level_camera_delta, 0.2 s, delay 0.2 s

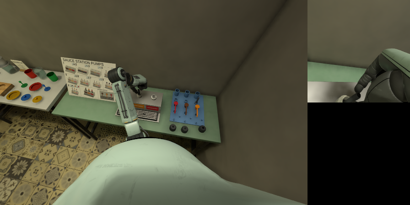R -102 663 551, 1 100 1, 71 -1 70, 10, tips 19 36 149, 21 76 150, 8 53 85, -13 49 78. Base. Head -8 56. Camera 845, 0 83 56, 100 0 0

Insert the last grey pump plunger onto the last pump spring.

R516471500500500500501t501499500i500500500m500499505r500499502 B500500500
